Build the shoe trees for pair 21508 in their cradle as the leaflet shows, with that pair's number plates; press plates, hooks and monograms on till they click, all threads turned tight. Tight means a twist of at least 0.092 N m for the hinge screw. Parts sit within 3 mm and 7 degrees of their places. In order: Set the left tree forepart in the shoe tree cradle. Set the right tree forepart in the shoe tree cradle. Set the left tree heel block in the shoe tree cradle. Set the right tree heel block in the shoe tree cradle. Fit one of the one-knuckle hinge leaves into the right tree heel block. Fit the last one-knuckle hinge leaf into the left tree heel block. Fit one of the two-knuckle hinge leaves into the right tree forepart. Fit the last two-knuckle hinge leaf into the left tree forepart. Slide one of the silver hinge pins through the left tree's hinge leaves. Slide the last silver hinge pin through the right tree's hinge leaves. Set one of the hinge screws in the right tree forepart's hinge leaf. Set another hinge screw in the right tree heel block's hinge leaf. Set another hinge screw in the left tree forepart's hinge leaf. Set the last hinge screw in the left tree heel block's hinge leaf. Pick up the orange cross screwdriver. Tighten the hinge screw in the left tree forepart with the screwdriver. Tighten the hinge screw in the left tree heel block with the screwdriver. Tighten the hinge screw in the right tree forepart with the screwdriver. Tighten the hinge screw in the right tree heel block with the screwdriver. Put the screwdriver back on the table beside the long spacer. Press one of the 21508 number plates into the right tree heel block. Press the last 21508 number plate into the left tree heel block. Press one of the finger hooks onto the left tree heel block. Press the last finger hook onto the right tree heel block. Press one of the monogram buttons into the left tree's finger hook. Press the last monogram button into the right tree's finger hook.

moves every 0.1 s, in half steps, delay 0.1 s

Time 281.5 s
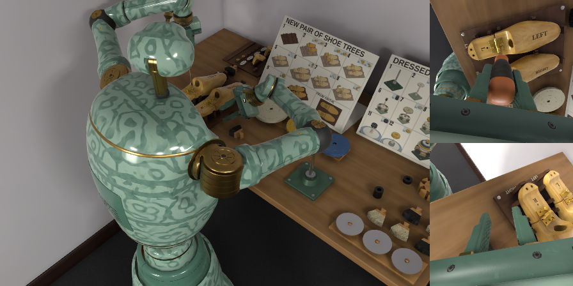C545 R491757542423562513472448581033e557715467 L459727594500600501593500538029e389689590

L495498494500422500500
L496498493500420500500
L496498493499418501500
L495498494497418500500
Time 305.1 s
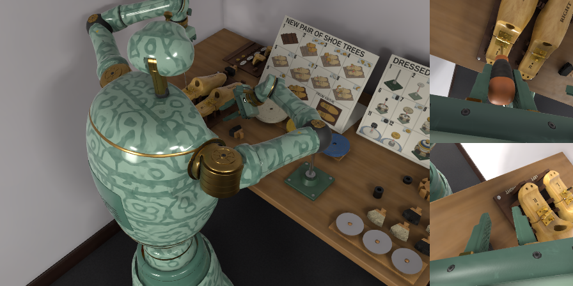C545 R491757542423562513472448581033e557715467 L455728589499600500589501454029e386692589

L499500499499386499500
L500498500499384499500
L500498500500384500500
L500498497500384500500
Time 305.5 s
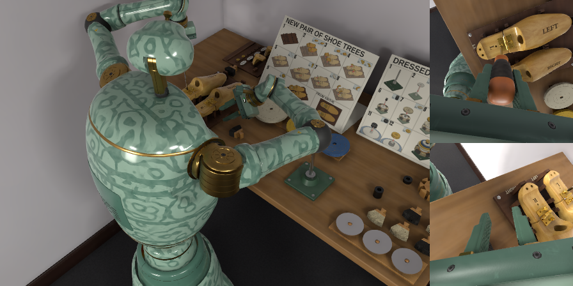C545 R491757542423562513472448581033e557715467 L455728589500600500594500535029e385691589

L500498497500384500500
L499498499500386500500e496488496
L500498500500384500500
L501498499500384500500
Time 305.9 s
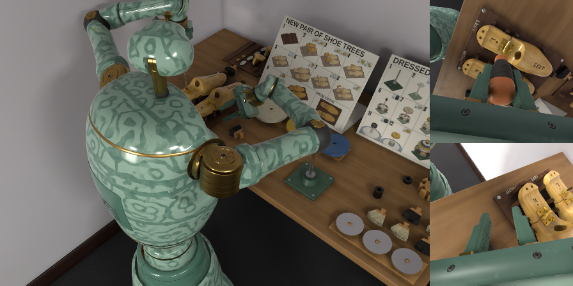C545 R491757542423562513472448581033e557715467 L455728589499600500536500593029e385689588

L501498499500384500500
L499498499501384499500
L500498500500384497500
L500498500500384497500e497484494
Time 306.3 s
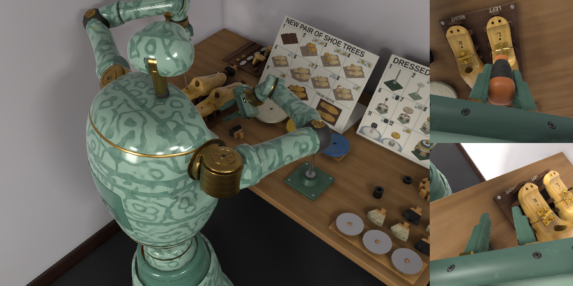C545 R491757542423562513472448581033e557715467 L455728589499600501454499589029e385687588

L500498500499384499500
L499500499500392500500
L499508499500432500500
L500512500500472500500
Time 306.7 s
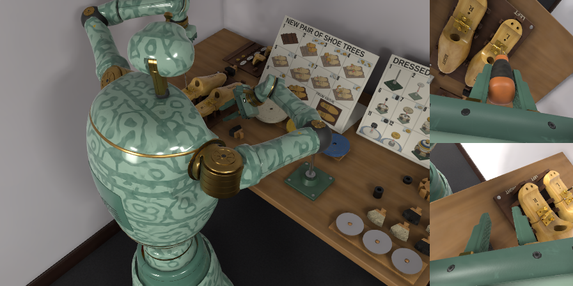C545 R491757542423562513472448581033e557715467 L455728589499600500404499530029e384684587

L500508500
hold
L499500499
hold
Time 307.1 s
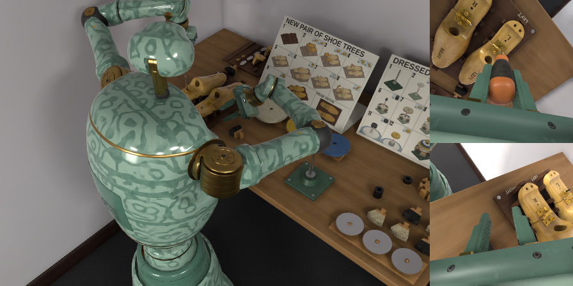C545 R491757542423562513472448581033e557715467 L455730589499600500403499524029e384684587

L499500499500508500500
L499500499500548500500
L500500497500592500500
L499500499500614500500
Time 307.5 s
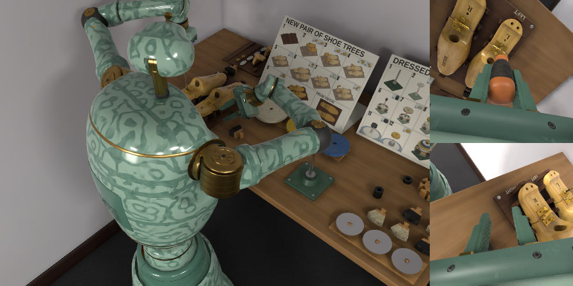C545 R491757542423562513472448581033e557715467 L455730589500600500411500546029e384685587

L499502499500620500500
L499502499500620500500
L500500497500620503500
L500500497500620503500
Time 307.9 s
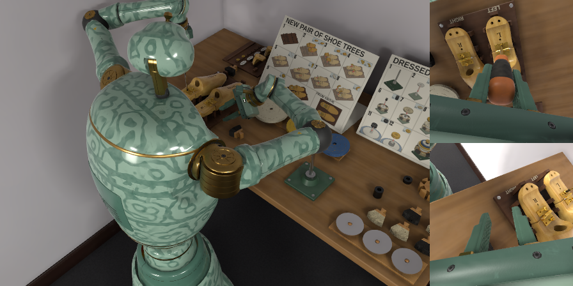C545 R491757542423562513472448581033e557715467 L455730589500600501478499598029e384688588

L499502499499618501500e501506501
L499502499500618500500
L499502499500620500500
L500502500499620501500
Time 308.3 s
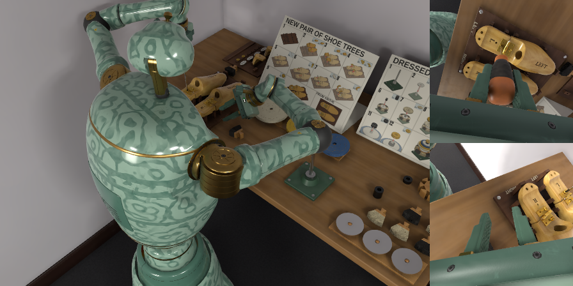C545 R491757542423562513472448581033e557715467 L455730589500600501560499580029e385689588

L500502500499620501500
L499502499500618500500
L499502499500618500500e499504499
L499502499499620501500
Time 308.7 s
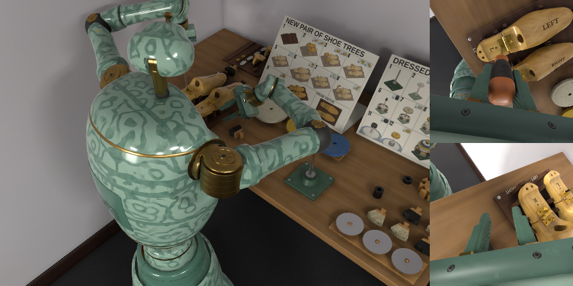C545 R491757542423562513472448581033e557715467 L455730589500600501600500505029e385691589

L500502500499620501500
L500502500499620501500
L499502499499620501500
L499502499500618500500
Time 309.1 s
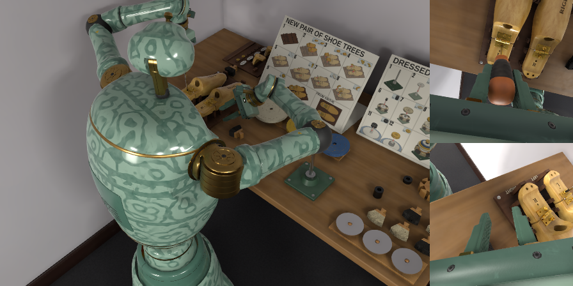C545 R491757542423562513472448581033e557715467 L455730589499600501567501426029e386693589

L499502499499618501500
L500502500499618501500
L501502499499612501500e500502503
L500502497500572500500
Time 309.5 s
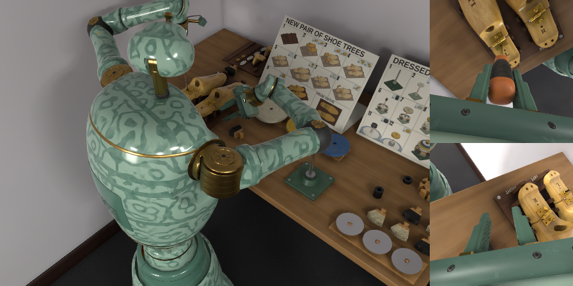C545 R491757542423562513472448581033e557715467 L455730589500600501488501401029e386695590

hold
L499500499497504500500
L500500500497500500500
hold
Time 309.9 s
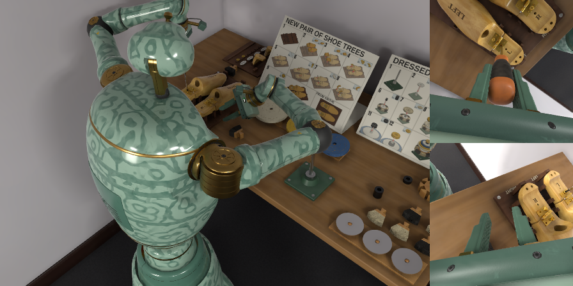C545 R491757542423562513472448581033e557715467 L455730589500600501467500406029e386695589

hold
L499492499500484500500
L499486499500462500500
L499488499500430500500
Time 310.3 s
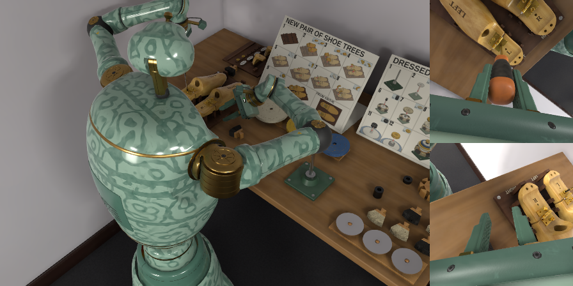C545 R491757542423562513472448581033e557715467 L455729589500600500474500403029e386694589

L499494499500402500500
L499498499500388500500
L500498500500384500500
L499498499500384500500
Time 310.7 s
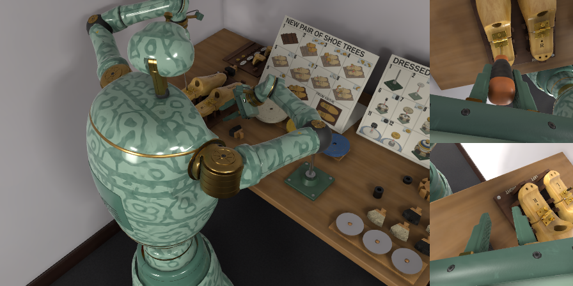C545 R491757542423562513472448581033e557715467 L455728589499600500543501410029e386693589

L499498499501384499500
L499498499501386499500
L499498499500384500500
L500500497500384500500
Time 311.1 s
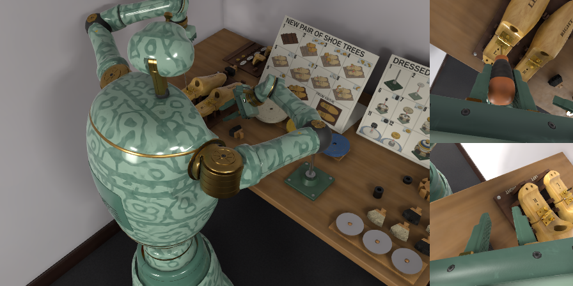C545 R491757542423562513472448581033e557715467 L455728589499600501596501473029e385692589

L501498499500384500500e497488497
L500498497500386500500
L499498499500386500500
L500498497501384499500
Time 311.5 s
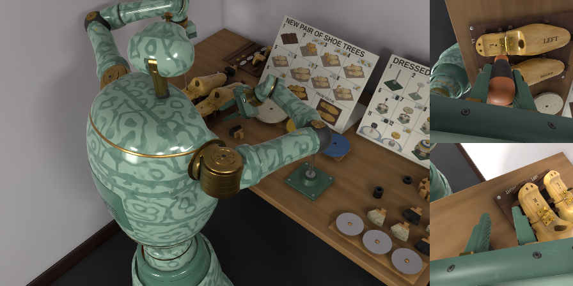C545 R491757542423562513472448581033e557715467 L455728589499600500584501554029e385689588

L500498500501386499500
L500498500499384499500
L500498500499384499500e496486496
L501498499500384500500
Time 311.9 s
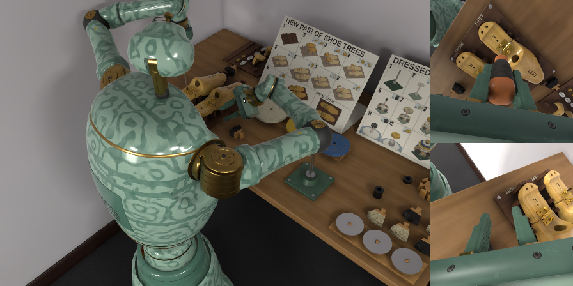C545 R491757542423562513472448581033e557715467 L455728589500600500515500599029e385688588

L500498497500384500500
L499498499500386500500
L500498500500384497500
L500498500500384497500
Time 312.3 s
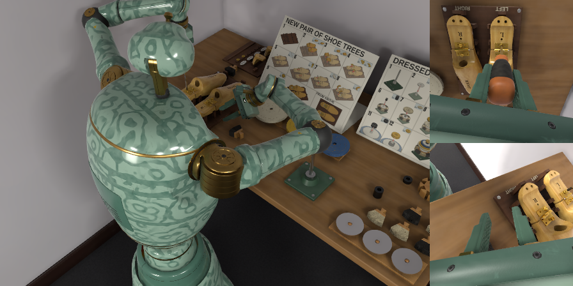C545 R491757542423562513472448581033e557715467 L455728589499600500436499577029e385685587

L500500500500392500500
L500508500500432500500
L500514500500474500500
L499510499
